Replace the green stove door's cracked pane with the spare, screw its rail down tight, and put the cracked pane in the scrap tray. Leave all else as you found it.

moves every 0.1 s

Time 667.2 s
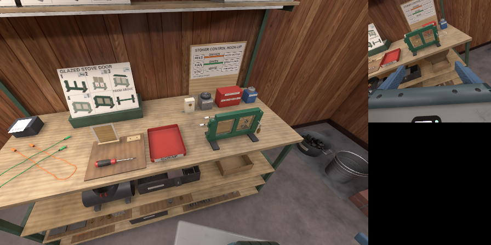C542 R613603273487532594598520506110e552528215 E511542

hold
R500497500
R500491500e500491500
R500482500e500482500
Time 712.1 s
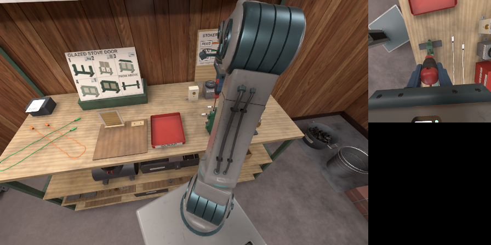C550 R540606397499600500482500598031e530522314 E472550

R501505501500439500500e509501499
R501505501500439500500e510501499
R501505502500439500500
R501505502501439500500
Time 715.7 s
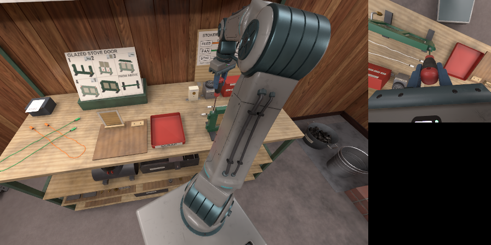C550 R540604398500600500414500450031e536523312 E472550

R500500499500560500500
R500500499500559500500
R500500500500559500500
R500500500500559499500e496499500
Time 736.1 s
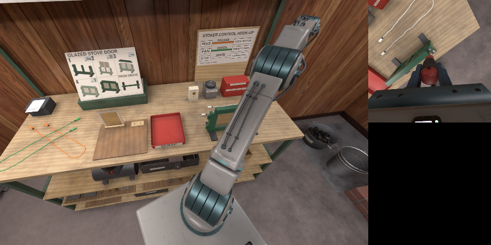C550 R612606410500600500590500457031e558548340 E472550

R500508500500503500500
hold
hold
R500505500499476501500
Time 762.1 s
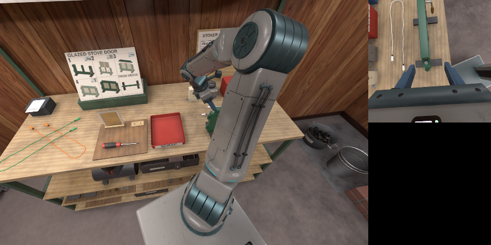C550 R539628393549587508516500401064e538527321 E472550

R556503514
R556505514499499500500e524509503
R556505514e526511504
R556505514500500500500e525511504
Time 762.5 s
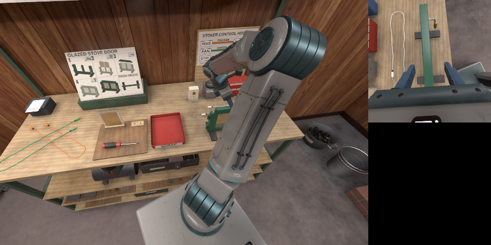C550 R562629399549587508516499401064e547530322 E472550

R555504514e523512505
R552505513e523513505
R545504511
R535503509
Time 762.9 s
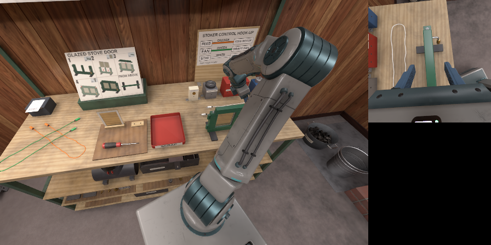C550 R583631404549587508516500401064e556536324 E472550

R519501505
hold
hold
hold
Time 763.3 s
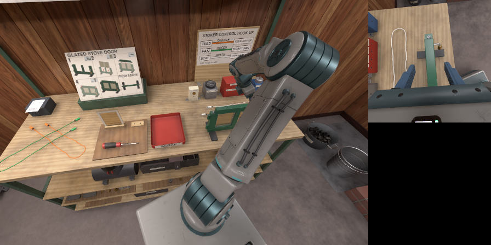C550 R588632406549587508516500401064e559537324 E472550

hold
R490508498500500500484
R480516496
R475522495
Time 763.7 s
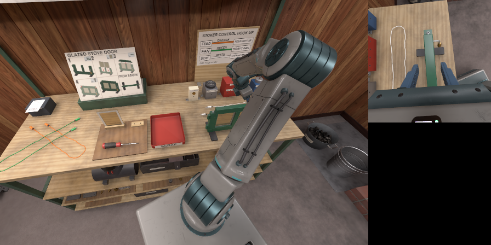C550 R584635405549587508516500401048e557537326 E472550

R478523495
R485521496
R491518498
R495514500
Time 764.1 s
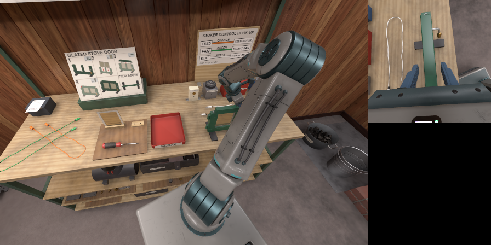C550 R578643403549587508516500401048e556539329 E472550

R498510499e504505504
hold
hold
R500500500
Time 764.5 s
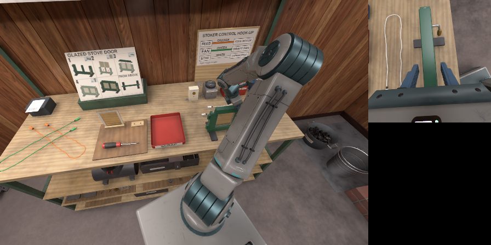C550 R577646403549587508516500401048e557540330 E472550

R500500501500500500460
R500500500500500500460
R500500500500500500467
hold
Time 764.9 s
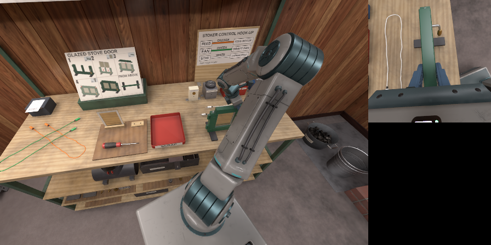C550 R577646403549587508516500401026e557540330 E472550

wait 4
R500499500
R500497500
R500494500
R500492500
R500489500
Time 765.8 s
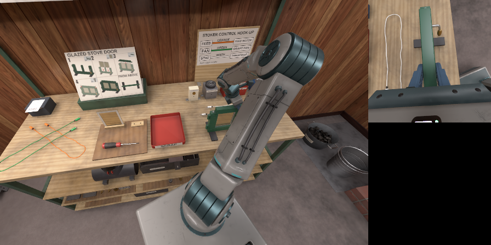C550 R577645403549587508516500401026e557540329 E472550

R499488500501500499500
R498488500
R497485500
R498486499
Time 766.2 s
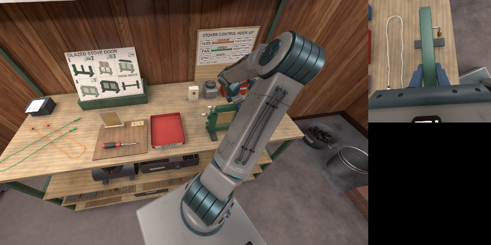C550 R577642403549587508516500401026e556538328 E472550

hold
hold
R499496500500500499500
hold
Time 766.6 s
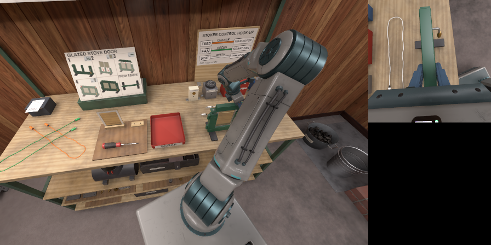C550 R577641403549587508516500401026e555538327 E472550

hold
hold
R499486500
R496477502
